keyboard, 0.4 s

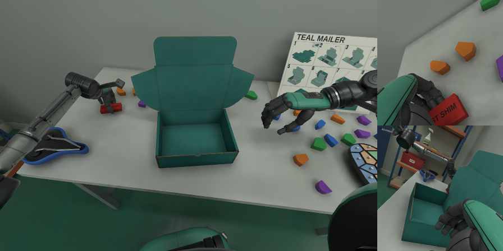R 263 357 288, -39 91 -15, -91 -35 24, 34, tips 15 22 124, 21 72 125, 4 71 125, -13 72 121, -28 73 109. L -319 493 498, 0 100 -1, 22 -1 -98, 36, tips 15 -20 124, 21 -71 125, 4 -71 125, -13 -70 122, -27 -68 109. Base. Head -13 44. Camera 509, 2 78 63, 100 -3 0

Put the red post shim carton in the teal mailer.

L> r14 x15
